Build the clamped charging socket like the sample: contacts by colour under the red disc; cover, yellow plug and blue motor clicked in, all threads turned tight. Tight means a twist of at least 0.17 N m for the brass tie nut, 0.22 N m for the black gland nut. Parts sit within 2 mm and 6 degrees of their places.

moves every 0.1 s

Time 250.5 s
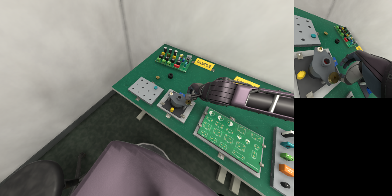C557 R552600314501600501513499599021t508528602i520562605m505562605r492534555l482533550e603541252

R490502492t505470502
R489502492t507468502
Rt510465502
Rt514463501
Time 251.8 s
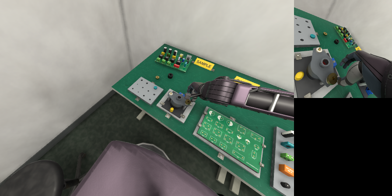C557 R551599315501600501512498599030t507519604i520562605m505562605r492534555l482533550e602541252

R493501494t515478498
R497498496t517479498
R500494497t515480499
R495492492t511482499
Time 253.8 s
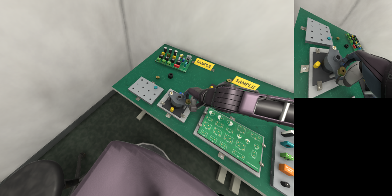C557 R548601308500600501487499599033t513516604i520562605m505562605r492534555l482533550e605540248

R502499503
hold
R501500501
hold
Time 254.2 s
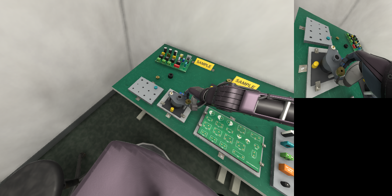C557 R549601309501600501487499599033t513516604i520562605m505562605r492534555l482533550e605540248

hold
Rt500504500i500496500m500496500
hold
Rt500504500i500496500m500496500
Rt500504500i500496500m500496500
Rt500504500i500496500m500496500
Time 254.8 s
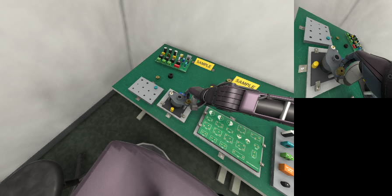C557 R549601309500600501487499599024t513521604i520557605m505557605r492534555l482533550e605540248

Rt500504500i500496500m500496500
Rt500499500i500495500m500495500
Rt500501500i499500500m501500500
Rt501512497i499495498m500496498r500500499
Rt502523493i498491497m500492496r500500497l500500498
Rt503528488i498487495m499488494
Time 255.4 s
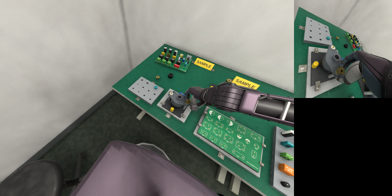C557 R549601309500600501487499599018t512523604i520554605m505554605r492534554l482533549e605540248

Rt503527489l501500498
Ri498486495m499487494r500500498l501501498
Rt504519494i499490497m500491497r500500498
Rt504518494r500500498l500500498
R498499500500501500500r500500498l500500498
R498499500500507500500i498490497r500500498
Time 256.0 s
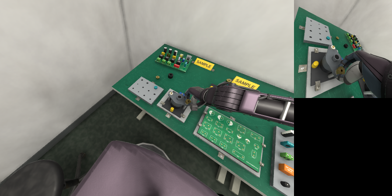C557 R549601309500600501488499599017t512524604i521553605m505553605r492534551l482533545e605540248

R498499500500514500500
R498499500500519500500t504522492i498489496m499490495r500501498l500501499
R499499500500520499500t506525491i498488496m499488495l500501499e492500515
R499499500500520499500t506527489i497487496m499486494l500501499e491493516
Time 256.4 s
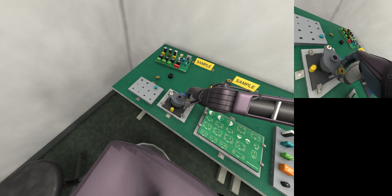C557 R548601309501600501510499599016t511524604i521552605m505554605r492534548l482534544e603541252

R500499500500519499500t506524490i497490496m500487494r500501499l500501499e488487517
R500500500500519500500t506526489i497489496m500485493e488485516
R501500500500520500500e484482518
R501500499500520500500r499501499e484483517
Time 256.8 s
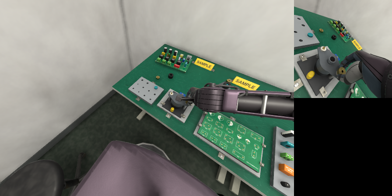C557 R548601309501600501536499593015t510525604i519551605m507555605r492535548l482535543e598536259

R501500499500519499500t508526489e482481517
R501499499499515499500e485482513
R502499499499511500500t511526489m497483492e487486509
R502500499500508500500e491489506
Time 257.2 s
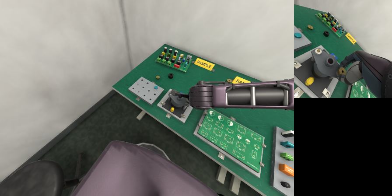C557 R548601309501600501554499584015t508525604i519550605m507555605r491536547l482535543e592529264

R502500498500508500500
R502500498499507499500e492491505
R502500499499507500500t512526489e490490505
R501499499499507500500
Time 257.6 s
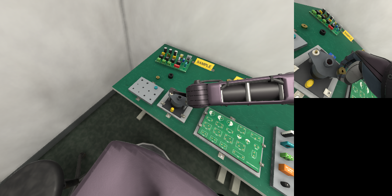C557 R548601309501600501562499579015t509525604i520551605m503554605r491536547l482535543e589526267

R502499499500508500500e492492504
R502500499500508499500
R501499498500507499500e491492505
R501499498499507500500e492492504
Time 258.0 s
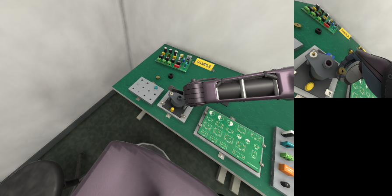C557 R548601309501600501569498573015t509525604i520551605m503554605r491536547l482535543e586523269

R500500499500500500500t513526489m501485493e500501500
hold
hold
hold
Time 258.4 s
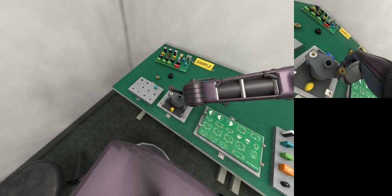C557 R548601309501600501568498573015t511525604i520551605m504555605r491536547l482535543e586523269

hold
Rt511524490i498490496m500486493
Rt505511497i499495499m500493498
Rt500499500i500501500m500501500
Rt500497500i499503500m500502500
Rt500496500i499505500m500504500
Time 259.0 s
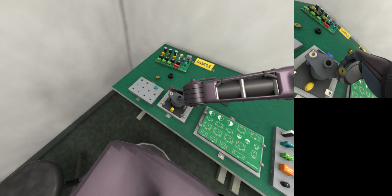C557 R548601309501600501568498573019t510523604i521553605m504556606r491536547l482535543e586523269

Rt501490500i500511500m500510500r500500501l500500501
Rt502491500i499511500m500508500r500498505l500500503
Rt502495500i500507500m501504500r500499504l500499503
Ri500502500l501498504
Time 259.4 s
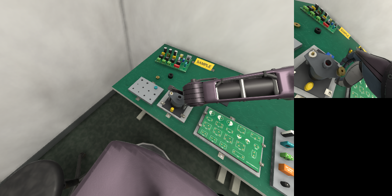C557 R548601309501600501569498573038t512514604i520564605m505565606r491534551l481535545e585523269

Ri500499500r501498503l500499503
R499499500r501498503
R498493502500498500500e497490498
R496484505500495500500r500501502l501499502e493478495
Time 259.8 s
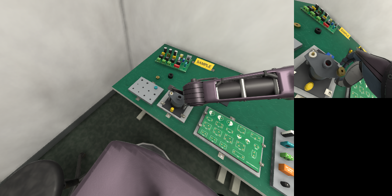C557 R548600310501600501568499573037t512515604i520564605m505564606r492533554l481534548e585522268

R491481516500490500500e488473496
R484483528500486500500e485481502
R479489539500483500500e485494509
R476495544500481500500e486505514
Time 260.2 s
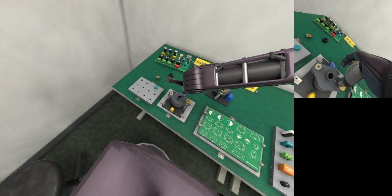C557 R543594320501600501554499584037t513515604i520564605m505564606r492534555l482533550e580515269

R475499546500480500500e490518517
R475500547500480500500e491523518
R475500547500480501500e487521519
R475500546500480501500
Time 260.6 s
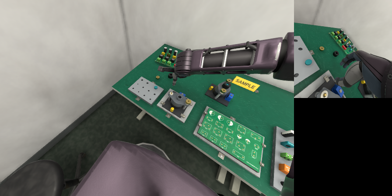C557 R533593339501600500529500596037t513515604i520564605m505564606r492534555l482533550e574522276

R474500546501480500500
R474501546501481500500
R474503547501480500500e478536520
R475507546500480500500e477549519
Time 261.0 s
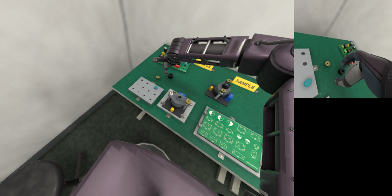C557 R523593358501600500501500600037t513515604i520564605m505564606r492534555l482533550e565531284

R481521537500482500500e477556517
R487536525500485501500
R493542512501490500500
R497539504501495500500e493546500
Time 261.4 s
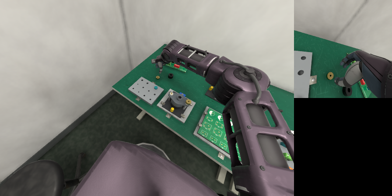C557 R517605369500600500480500598037t513515604i520564605m505564606r492534555l482533550e557551289

R499530499
R501523499
R500511499
R499504499
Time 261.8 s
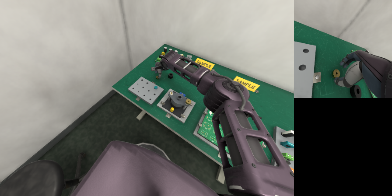C557 R517614369500600500479500598037t513515604i520564605m505564606r492534555l482533550e556561289

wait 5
R500499499
hold
hold
hold
R499507499
